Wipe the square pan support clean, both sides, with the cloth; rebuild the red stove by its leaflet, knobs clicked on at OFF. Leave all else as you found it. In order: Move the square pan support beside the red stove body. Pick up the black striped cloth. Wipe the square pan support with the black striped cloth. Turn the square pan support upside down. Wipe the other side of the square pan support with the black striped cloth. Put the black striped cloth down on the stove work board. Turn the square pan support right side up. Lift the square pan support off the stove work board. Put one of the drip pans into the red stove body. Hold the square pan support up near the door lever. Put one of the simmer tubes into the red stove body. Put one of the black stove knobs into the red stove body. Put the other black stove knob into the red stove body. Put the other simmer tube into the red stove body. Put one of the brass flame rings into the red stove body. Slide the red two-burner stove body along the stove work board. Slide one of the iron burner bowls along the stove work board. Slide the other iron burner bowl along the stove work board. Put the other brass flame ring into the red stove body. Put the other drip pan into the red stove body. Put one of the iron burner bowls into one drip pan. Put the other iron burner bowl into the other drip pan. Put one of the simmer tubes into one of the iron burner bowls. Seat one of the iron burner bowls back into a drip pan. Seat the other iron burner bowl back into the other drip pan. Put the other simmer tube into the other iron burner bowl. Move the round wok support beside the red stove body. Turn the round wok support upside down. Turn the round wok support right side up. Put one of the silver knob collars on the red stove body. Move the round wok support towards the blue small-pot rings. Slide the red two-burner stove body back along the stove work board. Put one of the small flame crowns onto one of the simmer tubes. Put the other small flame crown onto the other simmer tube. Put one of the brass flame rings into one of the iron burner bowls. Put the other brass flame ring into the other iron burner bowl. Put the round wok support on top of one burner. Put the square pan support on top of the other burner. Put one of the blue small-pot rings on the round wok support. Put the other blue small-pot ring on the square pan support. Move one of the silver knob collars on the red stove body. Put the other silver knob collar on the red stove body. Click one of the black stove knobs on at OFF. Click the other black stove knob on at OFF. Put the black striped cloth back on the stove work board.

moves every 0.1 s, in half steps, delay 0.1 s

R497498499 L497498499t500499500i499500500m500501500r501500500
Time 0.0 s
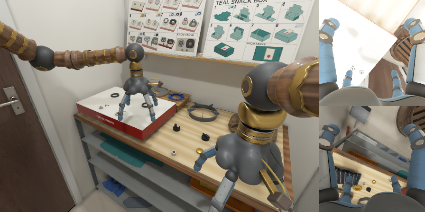C528 R544597309500600500434500575195t500390679i609500679m500609679r391500679e533488213 L473603426500600500566500425195t500610679i610500679m500390679r390500679e368537429

R497494499t500506500i494500500m500494500r506500500 L497494499t500494500i494500500m500506500r506500500
R497486499t500512500i489500500m500489500r511500500 L496486502t500488500i488500500m500512500r512500500
R496484502t500511500i489500500m500489500r511500500 L496486502t500489500i489500500m500511500r512500500
Rt500508500i489500500m500489500r511500500 Lt500492500i489500500m500511500r511500500
Rt500505500i489500500m500489500r511500500 Lt500495500i489500500m500511500r511500500
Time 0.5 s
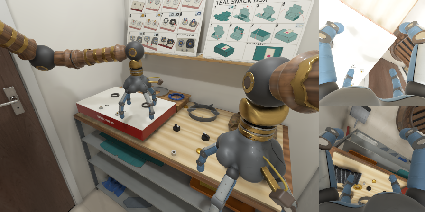C528 R544595309500600500434500575176t500402679i598500679m500598679r402500679e533487212 L473601426500600500566500425175t500597679i597500679m500403679r403500679e368537429

Rt500505500i489500500m500489500r511500500 Lt500495500i489500500m500511500r511500500
R497498499t500506500i489500500m500489500r511500500 Lt500494500i489500500m500511500r511500500
Rt500507500i489500500m500489500r511500500 Lt500493500i489500500m500511500r511500500
Rt500508500i489500500m500489500r511500500 Lt500492500i489500500m500511500r511500500
R496496500t500508500i489500500m500489500r511500500 L495498498t500491500i489500500m500511500r511500500
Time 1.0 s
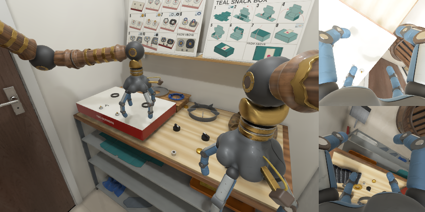C528 R544595309500600500434500575149t500412679i580500679m500580679r420500679e533487212 L473601426500600500566500425148t500588679i580500679m500420679r420500679e368537429

Rt500509500i489500500m500489500r511500500 Lt500491500i488500500m500512500r512500500
R496496500t500509500i489500500m500489500r511500500 L496498500t500491500i488500500m500512500r512500500
Rt500509500i488500500m500488500r512500500 Lt500491500i488500500m500512500r512500500
Rt500509500i488500500m500488500r512500500 Lt500491500i488500500m500512500r512500500
Rt500510500i488500500m500488500r512500500 Lt500490500i488500500m500512500r512500500
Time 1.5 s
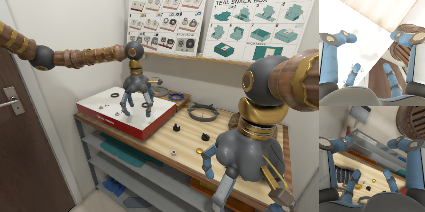C528 R544595309500600500434500575117t500427679i563500679m500563679r437500679e533487212 L472601426500600500566500425116t500573679i563500679m500437679r438500679e368537429

Rt500511500i487500500m500487500r513500500 Lt500488500i488500500m500512500r512500500
Rt500512500i487500500m500487500r513500500 Lt500488500i487500500m500513500r513500500
Rt500513500i487500500m500487500r513500500 Lt500488500i487500500m500513500r513500500
R497496499t500513499i487500499m500487499r513500499 L496496500t500487500i487500500m500513500r513500500
R497486499t500513499i487500499m500487499r513500499e503490505 L496486502t500487500i488500500m500512500r512500500e504486503
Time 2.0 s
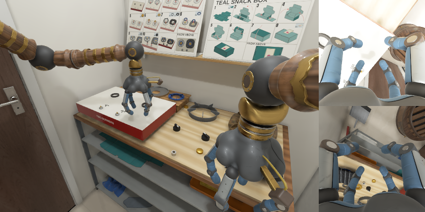C528 R544595309500600500434500575080t500445679i544500679m500544679r456500679e533487212 L472601426500600500566500425078t500555679i544500679m500456679r457500679e368537429

R496470500t500513500i494500500m500494500r506500500e503474505 L498470501t500487500i494500500m500506500r506500500e505470502
R496456500t500512500i495500500m500495500r505500500e503462505 L497456499t500487499i496500499m500504499r504500499e505458502
R497448499t500508500i499500500m500499500r501500500e503458505 L496450497t500494498i489500496m500511496r511500496e505456502
R497450499t500510496i482500493m500482493r518500493e503458505 L496452500t500484492i473500487m500527487r527500487e505458502
R498458501t500520490i467500483m500467483r533500483e502464508 L498460501t500497501i501500501m500499501r499500501e504460500
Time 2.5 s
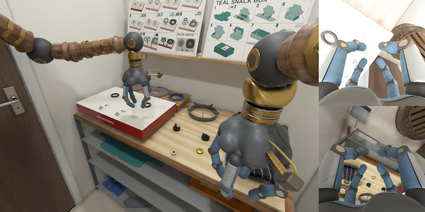C528 R544585309500600500434500575051t500463679i534500679m500534679r466500679e533479212 L472591426500600500566500425046t500536678i529500677m500471677r471500677e368529430

R498462501t500502501i503500501m500503501r497500501e502464508 L498462501t500496499i498500499m500502499r502500499e506460499
R497462499t500502501i500500501m500500501r500500501e502464508 L497462499t500490496i490500495m500510495r510500495e504458500
R496464500t500491506i520500509m500520509r480500509e501464506 L496464500t500502502i509500503m500491503r491500503e504458500
R496472500m500511504e502472508 L496474500t500506504e504464498
hold
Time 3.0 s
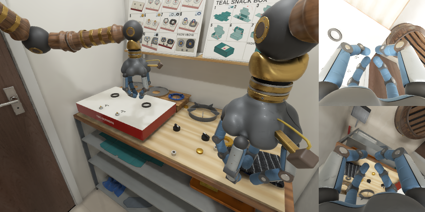C528 R544575309500600500434500575038t500469678i527500677m500527677r473500677e533468212 L472581426500600500566500425032t500528676i523500675m500477675r477500675e368519430

Ri504500501r496500501 Li506500502m500494502
L498498501
L498496501
hold
hold
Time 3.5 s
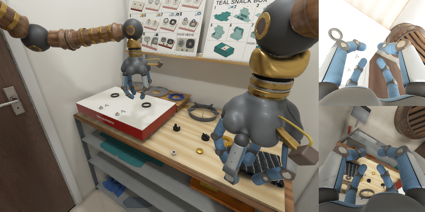C528 R544575309500600500434500575047t500467679i534500679m500533678r466500679e533467212 L472580426500600500566500425047t500534679i533500678m500467678r466500678e368516430

hold
R497496504
R496496509502500499500
R495494512e498516505
R493492513503498501500e496524505
R494492514504498500500e496524505
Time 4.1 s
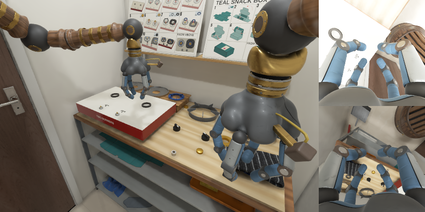C528 R544574311500600501434499575047t500467679i534500679m500533678r466500679e533468212 L472580426500600500566500425047t500534679i533500678m500467678r466500678e368516430

R494492519504500500500e496524506
R493488522504500500500e496524506
R492486524507498501500e494530505
R493486526507498501500e491536505
R494484528507500501500e490538507
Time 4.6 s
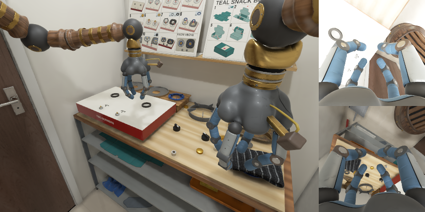C528 R543572317499600506433495574047t500467679i534500679m500533678r466500679e531474212 L472580426500600500566500425047t500534679i533500678m500467678r466500678e368516430

R494482528507500501500e488542508
R496482527509500500500e488542506
R496480527509502500500e486544507
R497476529509502500500e484546508
R500474527509502500500e482548509
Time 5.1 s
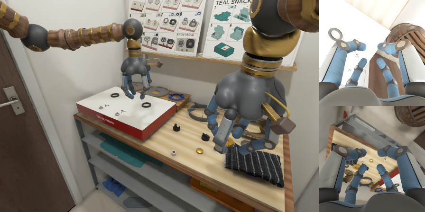C528 R542567325498599514434489574047t500467679i534500679m500533678r466500679e527485212 L472580426500600500566500425047t500534679i533500678m500467678r466500678e368516430

R501474524511502499500e479552511
R502474521511502499500e476554510
R505472518511504499500e475554513
R506472515510506502500e473554514
R508472512510506502500e470554515
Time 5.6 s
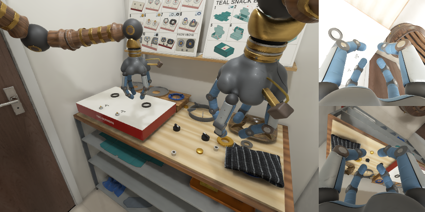C528 R544560331498597523436482574047t500467679i534500679m500533678r466500679e520499213 L472580426500600500566500425047t500534679i533500678m500467678r466500678e368516430

R511472508510506502500e468554516
R511474503510508502500e465556516
R512476496510510502500e463556516
R512476494510510502500e461556520
R512476494512510501500e461554524
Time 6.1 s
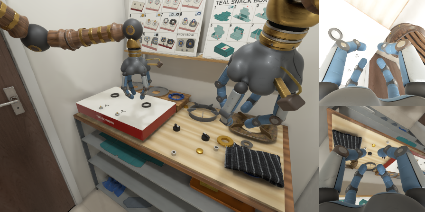C528 R548553332498595532442473577047t500467679i534500679m500533678r466500679e511514217 L472580426500600500566500425047t500534679i533500678m500467678r466500678e368516430

R511478499512510501500e461552529
R509476509513510500500e463550537
R507476519516512501500e462548544
R506476526518514500500e462548549
R507476530520514499500e459546552
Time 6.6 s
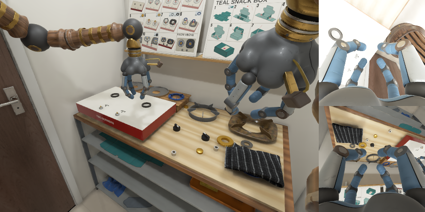C528 R551546335501589545450461578047t500467679i534500679m500533678r466500679e499528224 L472580426500600500566500425047t500534679i533500678m500467678r466500678e368516430

R504478529521514501500e458544553
R504484525519514502500e454542550
R502490517519516502500e451540550
R501496511517516503500e448538547
R502504504513518503500e447534545
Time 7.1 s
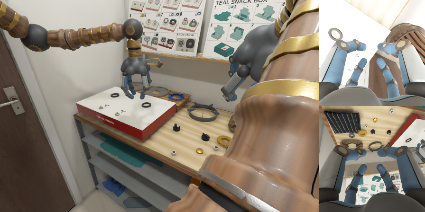C528 R553542342506580560462447575047t500467679i534500679m500533678r466500679e487540238 L472580426500600500566500425047t500534679i533500678m500467678r466500678e368516430

R505514497510520502500e446532543
R506522490504520500500e443530543
R504530482500520500500e442526541
R504536473497522499500e440524537
R504546460494526501500e439522531
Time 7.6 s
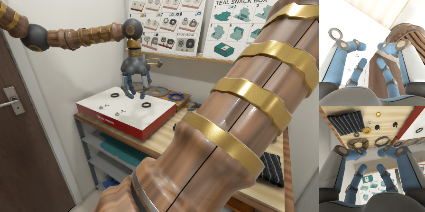C528 R556548340516577562476442578047t500467679i534500679m500533678r466500679e471549249 L472580426500600500566500425047t500534679i533500678m500467678r466500678e368516430

R504552442491530505500e441518526
R503556422488534508500e442516518
R501560405488538511500e444512513
R496564392488542515500e446510508
R490564384487544518500
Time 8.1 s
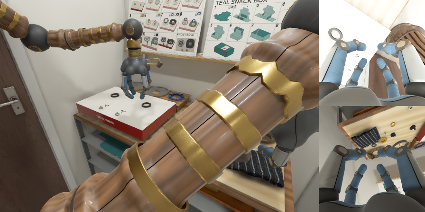C528 R557564319527583548506448585047t500467679i534500679m500533678r466500679e453555256 L472580426500600500566500425047t500534679i533500678m500467678r466500678e368516430

R482562381484544517500
R476560382484542517500
R469556386486540516500
R462552391486538516500
R458548396485534514500e461502495
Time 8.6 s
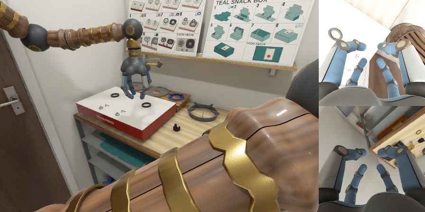C528 R551581287527592527546463580047t500466679i534500679m500533678r466500679e437556257 L472580426500600500566500425047t500534679i533500678m500467678r466500678e368516430

R456542401485532514500e465500493
R454538405485532514500e466500495
R454532414487528514500e469498496
R457528425488524511500e473498496
R460524435488520508500
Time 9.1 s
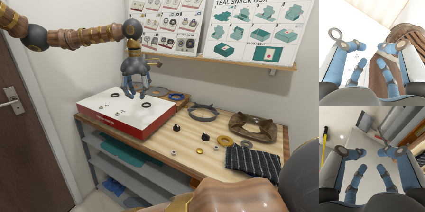C528 R538592262520597509571479567047t500466679i534500679m500533678r466500679e426556256 L472580426500600500566500425047t500534679i533500678m500467678r466500678e368516430

R465518444490518507500
R468514451492516506500
R473510460492512506500
R478508471494508505500
R486506480497506504500
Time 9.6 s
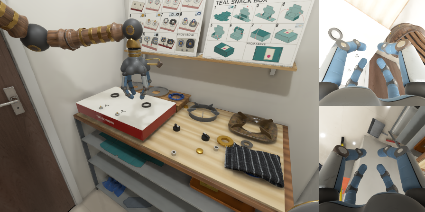C528 R530596248515599499581489557047t500466679i534500679m500533678r466500679e419556256 L472580426500600500566500425047t500534679i533500678m500467678r466500678e368516430

R492502488499504503500
R495500496
hold
hold
R499498498
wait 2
R501500497
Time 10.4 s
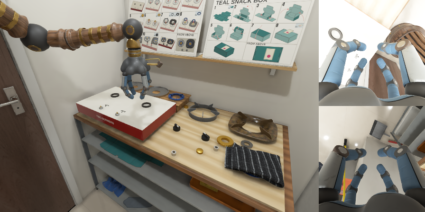C528 R528597246513599498583490556047t500466679i534500679m500533678r466500679e419556256 L472580426500600500566500425047t500534679i533500678m500467678r466500678e368516430

hold
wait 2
L499498498
L502496495499502498500
L506494490498504496500
L511492486498506496500e510508493
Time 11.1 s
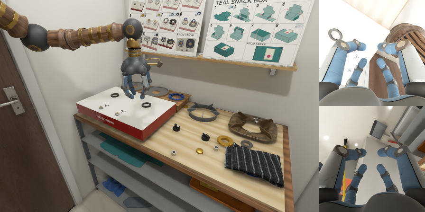C528 R528597246513599498583490556047t500466679i534500679m500533678r466500679e419556256 L473580426501600499565499424047t500534679i533500678m500467678r466500678e368516430

L517490480497510495500e513512486
L522486473496514493500e515514486
L525484469495516491500e516514483
L527482466495518491500e519518479
L532478461495520489500e519520477
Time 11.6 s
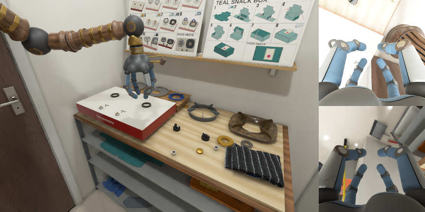C528 R528597246513599498583490556047t500466679i534500679m500533678r466500679e419556256 L479577419506600496556493417047t500534679i533500678m500467678r466500678e370519426

L535478458494522488500e520524474
L534474456493524486500e519524470
L534474453492526484500e518526466
L534472451493528481500e518528461
L531470451493528481500e518530457
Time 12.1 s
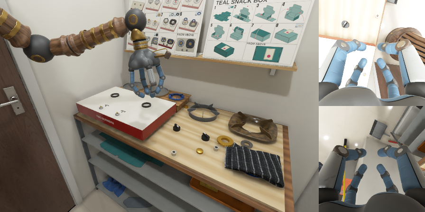C528 R528597246513599498583490556047t500466679i534500679m500533678r466500679e419556256 L489570407517598486534481408047t500534679i533500678m500467678r466500678e375526419

L528470450494530480500e519532454
L528472450494532479500e517532451
L525472451495530478500e514532448
L519474454495530478500e510534445
L514478457496532475500e508534442
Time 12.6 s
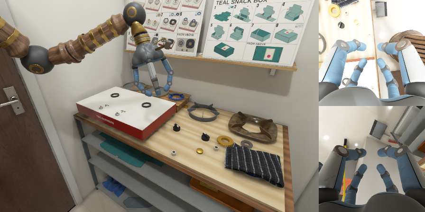C528 R528597246513599498583490556047t500466679i534500679m500533678r466500679e419556256 L497562394529592474502472404047t500534679i533500678m500467678r466500678e380534406

L509482460498532474500e505534439
L503486462499530476500e501532436
L498490465501528475500e499532436
L491496469502528474500e494530436
L485504472503530476500e490530436
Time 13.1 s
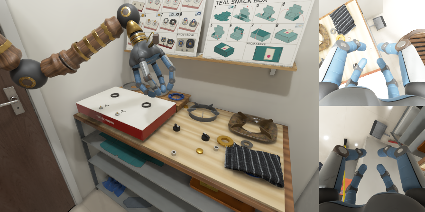C528 R528597246513599498583490556047t500466679i534500679m500533678r466500679e419556256 L499558383540584463468475409047t500534679i533500678m500467678r466500678e380544389

L481510472506530477500e490526436
L478516471511530478500e485524436
L475522468517530480500e482520439
L473526464518532482500e482518442
L473528460520534483500e481516445
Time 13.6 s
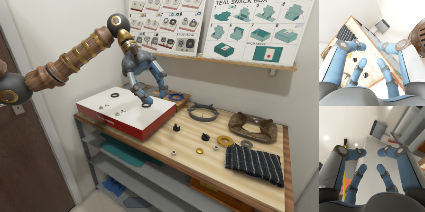C528 R528597246513599498583490556047t500466679i534500679m500533678r466500679e419556256 L494562375545579458439493421047t500534679i533500678m500467678r466500678e376551371

L472532458526536485500e479512450
L470532459528538485500e478510453
L467532458528540488500e477510455
L466532459529540490500
L465532462530540489500
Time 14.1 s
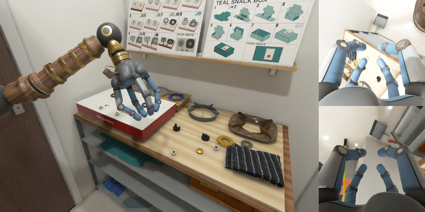C528 R528597246513599498583490556047t500466679i534500679m500533678r466500679e419556256 L486571364542582461416519449047t500534679i533500678m500467678r466500678e369555356

L464530465529540492500
L460530466529540494500
L458528470529540494500
L456526475529540494500
L455526483527540495500e464502482
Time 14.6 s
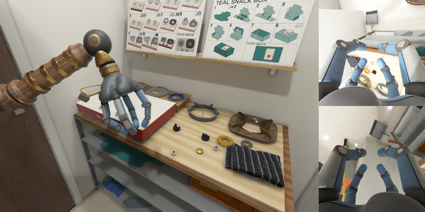C528 R529597246513599498583490556047t500466679i534500679m500533678r466500679e419556256 L476580355536589470407535491047t500534679i533500678m500467678r466500678e360556347

L454524485525538496500
L450528485529544499500
L447526489529542499500
L454518494524536499500e465500493
L459514499521532501500e470500499
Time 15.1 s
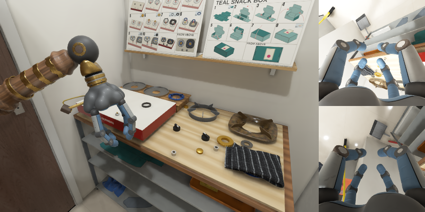C528 R529597246513599498583490556047t500466679i534500679m500533678r466500679e419556256 L464587352529594480412534532047t500534679i533500678m500467678r466500678e350557342

L462514499519530502500e473498500
L463512503519528502500e475498499
L465512502517528503500e475498499
L468508503517526503500e478498500
L471506504514522502500e480498501
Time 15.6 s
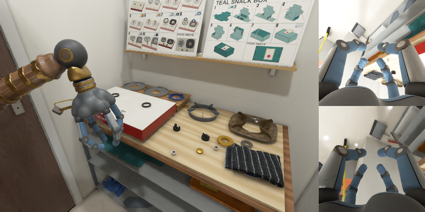C528 R529597246513599498583490556047t500466679i534500679m500533678r466500679e419556256 L455590353524596490425525561047t500534679i533500678m500467678r466500678e342556342

L473506505513518503500e483498502
L478504505510516502500e486498503
L481504503508514503500e488498504
L484502504508512503500
L487502505507510501500
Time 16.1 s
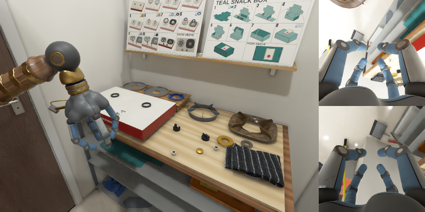C528 R528597246513599498583490556047t500466679i534500679m500533678r466500679e419556256 L449592354521598496436517575047t500534679i533500678m500467678r466500678e336556342

L490500503504506500500
L494500501
L496500500500502500500
hold
L498498501500500500500
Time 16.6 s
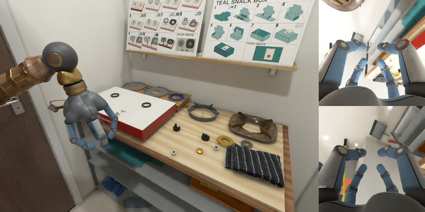C528 R528597246513599498583490556047t500466679i534500679m500533678r466500679e419556256 L447592355521598498439515578047t500534679i533500678m500467678r466500678e335555342

hold
hold
L497500499 B504501506
B511503517
B520505529
B527508540
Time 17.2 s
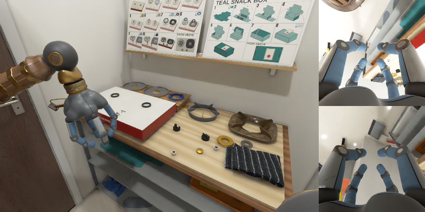C528 R531597253514599499581490558047t500466679i534500679m500533678r466500679e421556259 L447592359521598499436514576047t500534679i533500678m500467678r466500678e335555343

B534510551
B539512560
B543513567
B546515572
B549516575
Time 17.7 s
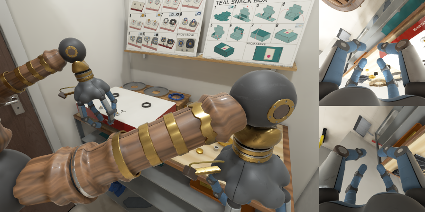C528 R545597306513599501566490574047t500466679i534500679m500533678r466500679e435556285 L440592392520598503422515560047t500534679i533500678m500467678r466500678e334555351

B550517577
R496498500499500498500 B550516577
B548515574
B545514569
B541513563
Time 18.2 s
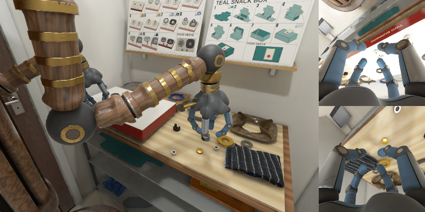C528 R545597379513599504542491590047t500466679i534500679m500533678r466500679e446556327 L420592431519598508408515536047t500534679i533500678m500467678r466500678e330555361

R497496495 B535511555
B529509546
B523507535
B516504524
B507502512
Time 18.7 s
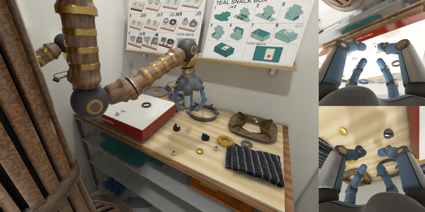C528 R534597422512599506526491596047t500466679i534500679m500533678r466500679e445556356 L402592451517598511403515519047t500534679i533500678m500467678r466500678e325555367

hold
hold
hold
hold
hold
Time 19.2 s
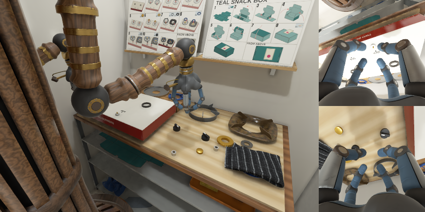C528 R534597424512599507525490596047t500466679i534500679m500533678r466500679e445556359 L401592452517598512403515518047t500534679i533500678m500467678r466500678e325555368

R510502502500502500500 L498500501
R526504498500504500500
R548508498499506503500
R569514498500508504500
R589518502498512505500
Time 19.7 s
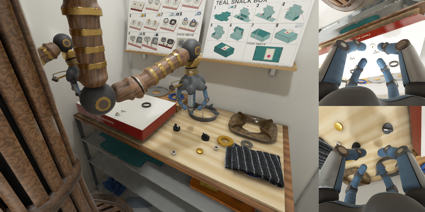C528 R542599425511599506528491596047t500466679i534500679m500533678r466500679e450556362 L401592452517598512403515518047t500534679i533500678m500467678r466500678e325555368

R601520504497514504500
R606520504497514504500
R606522502499514503500
R606520502499514503500
R605520503499514503500
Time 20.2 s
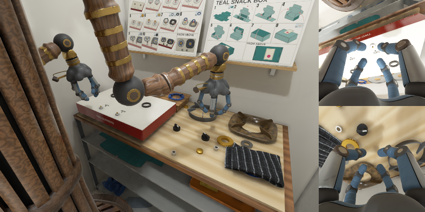C528 R570606425506600503540495591047t500466679i534500679m500533678r466500679e472555375 L401592452517598512403515518047t500534679i533500678m500467678r466500678e325555368

R605520503497516504500
R606520502497516504500
R603520504499514503500
R598522502499512503500
R580522502498510501500
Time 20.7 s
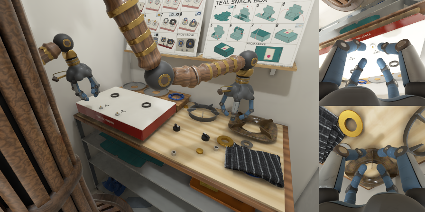C528 R598612427500600501553499585047t500466679i534500679m500533678r466500679e498546388 L401592452517598512403515518047t500534679i533500678m500467678r466500678e325555368

R559520501499508498500
R533516499499506498500
R514512497
hold
R497500499
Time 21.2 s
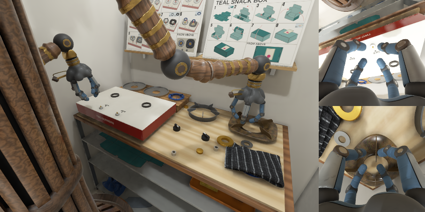C528 R611618427499600499557501582047t500466679i534500679m500533678r466500679e513537393 L401592452517598512403515518047t500534679i533500678m500467678r466500678e325555367

hold
hold
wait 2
R496498497
hold
hold
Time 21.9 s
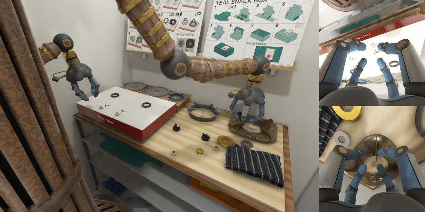C528 R610618427500600499557500582047t500466679i534500679m500533678r466500679e512537393 L401592452517598512403515518047t500534679i533500678m500467678r466500678e325555368

hold
R498500501 Lt500499500i499500500m500501500r501500500
R498506505 Lt500491496i489500495m500511495r511500495
R498514510502500499500 Lt500498500i499500500m500501500r501500500
R501522511 Lt500496499i494500498m500506498r506500498
R501528511 Lt500487493i481500490m500519490r519500490
